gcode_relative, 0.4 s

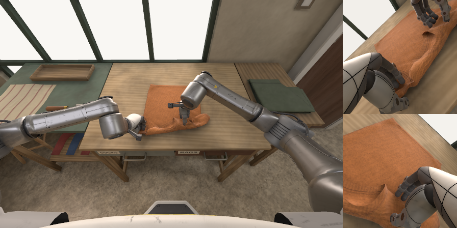R 565 -62 833, -26 -2 -97, 96 5 -26, 37, tips 14 24 134, 25 77 135, 6 77 135, -12 79 132. L 495 155 826, -1 0 -100, -96 26 1, 30, tips 15 -28 134, 25 -74 135, 7 -74 135, -12 -74 132. Base. Head 0 53. Camera 130 1 1453, 60 0 -80, 0 -100 0

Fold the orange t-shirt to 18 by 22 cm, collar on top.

T1 G91 G1 X0.0 Y0.4 Z-2.0 A0.0 B0.0 C0.0 S37.1
T2 G91 G1 X0.1 Y0.5 Z-1.5 A0.0 B0.0 C0.0 S29.6
